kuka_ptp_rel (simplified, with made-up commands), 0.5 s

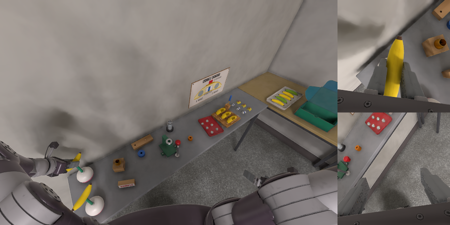R joints 87 23 30 126 91 47 24, 233 -435 215, 73 1 -69, -26 -92 -28, 94. L joints 49 26 45 81 63 36 51, 425 428 176, 49 -24 -84, -43 -90 1, 27. Torso joints 782. Base. Camera 21 -10 881, 71 -9 -70, -12 -99 0

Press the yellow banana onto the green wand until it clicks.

R: PTP_REL {A1 0.06, A2 0.06, A3 -0.02, A4 -0.05, A5 -0.08, A6 0.01, A7 0.04}
L: PTP_REL {A1 0.04, A2 -0.86, A3 -0.39, A4 0.77, A5 -0.57, A6 0.23, A7 0.66}
L: GRIP(0.5)
